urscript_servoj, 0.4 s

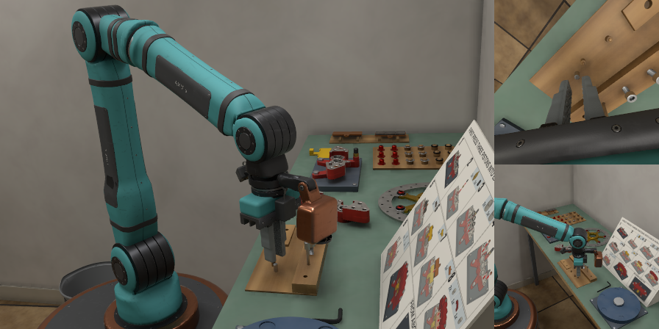R joints 41 -5 117 0 68 -4, 457 -344 47, 0 0 -100, 61 79 1, 16. Camera 550 -1178 505, -15 94 -32, 99 12 -9
servoj([0.7180, -0.0814, 2.0381, 0.0063, 1.1806, -0.0665])
rq_move(218)

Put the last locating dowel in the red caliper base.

servoj([0.7133, -0.0777, 2.0452, -0.0010, 1.1715, -0.0591])
